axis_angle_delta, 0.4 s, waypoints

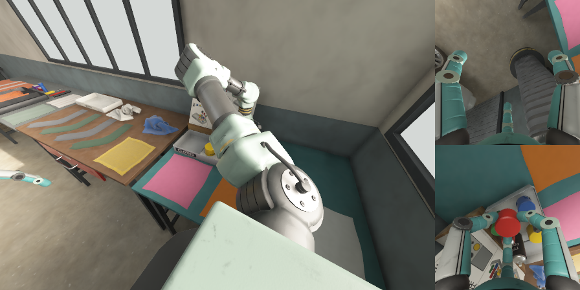R 255 -649 180, -1 0 -100, 80 60 0, 38, tips 0 -26 146, 23 13 146, -25 15 146. L 550 46 347, 0 0 -100, 0 -100 0, 142, tips 0 82 147, 71 -41 147, -71 -41 147. Base. Head -60 42. Camera 69 -75 664, 37 -64 -67, -87 -50 0

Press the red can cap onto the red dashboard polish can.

right position: 8.5 -3.5 -0.2; rotation: -0.36 -0.88 -0.31 0.2; gripper: 2.3; thumb: 0.0 1.4 -0.6; index: -1.7 -1.2 -0.9; middle: 1.9 -0.9 -0.8
left position: 0.0 0.0 0.0; rotation: -0.69 -0.72 0.01 0.1
base: 0.0 0.0 0.1
